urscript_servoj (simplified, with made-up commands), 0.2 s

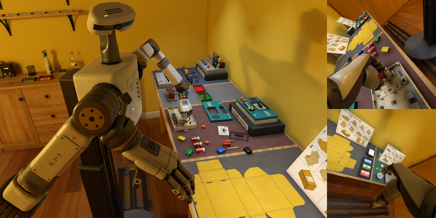R joints -50 71 95 119 93 -98 10, 326 -502 491, 0 0 -100, 100 0 0, 96, tips 15 -12 123, 21 106 124, 4 106 125, -13 107 122, -28 104 102. L joints 44 91 -97 92 -31 42 60, 287 478 59, 0 0 -100, -30 95 0, 21, tips 15 -29 124, 23 -65 125, 7 -65 125, -10 -42 56, -22 -42 51. Torso joints 819. Base. Camera 408 -871 891, -16 86 -48, 99 16 -5
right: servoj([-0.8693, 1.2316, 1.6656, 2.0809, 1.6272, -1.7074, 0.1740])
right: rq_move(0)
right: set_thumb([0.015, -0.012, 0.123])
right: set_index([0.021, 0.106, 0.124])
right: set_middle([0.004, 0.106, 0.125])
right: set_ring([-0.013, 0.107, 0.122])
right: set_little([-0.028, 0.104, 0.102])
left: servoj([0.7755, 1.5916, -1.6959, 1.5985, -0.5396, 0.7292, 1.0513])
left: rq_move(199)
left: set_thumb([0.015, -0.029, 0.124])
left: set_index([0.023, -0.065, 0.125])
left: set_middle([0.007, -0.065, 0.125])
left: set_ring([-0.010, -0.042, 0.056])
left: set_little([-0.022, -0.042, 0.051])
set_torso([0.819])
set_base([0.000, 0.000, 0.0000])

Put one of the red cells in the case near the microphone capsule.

left: servoj([0.7745, 1.5914, -1.6975, 1.5995, -0.5392, 0.7285, 1.0454])
left: rq_move(239)
left: set_thumb([0.016, -0.040, 0.122])
left: set_index([0.023, -0.059, 0.123])
left: set_middle([0.006, -0.061, 0.123])
left: set_ring([-0.011, -0.042, 0.056])
set_base([0.000, 0.000, 0.0002])
